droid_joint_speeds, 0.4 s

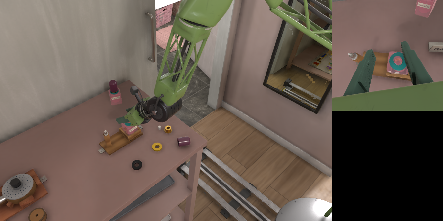R joints -3 56 109 -150 39 -10, 998 -27 959, 74 -28 -61, -35 -94 0, 51. Torso joints 816. Base. Camera 693 659 1689, 14 -71 -69, -98 -19 0

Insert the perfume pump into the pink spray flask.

[-0.10, 0.00, -0.24, -0.12, -0.25, -0.09, 0.66, 0.000, 0.000, 0.000, 0.000]
